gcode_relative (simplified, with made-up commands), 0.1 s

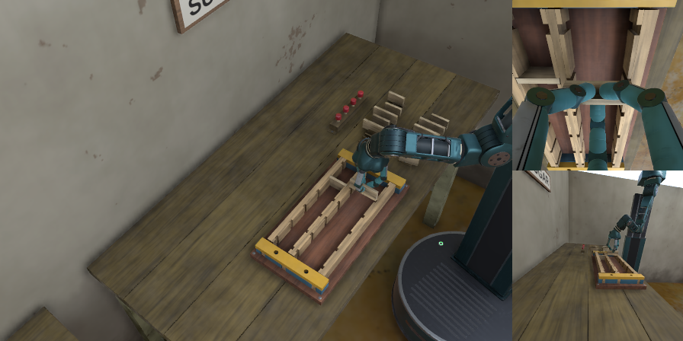R 381 -274 101, 8 1 -100, 28 96 3, 10, tips 0 -12 150, 10 6 150, -14 8 152. Base. Camera 1109 301 1260, -34 -55 -77, -80 60 -7

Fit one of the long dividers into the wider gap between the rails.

G91 G1 X-0.3 Y0.1 Z-2.6 A0.0 B0.0 C0.0 S0.0
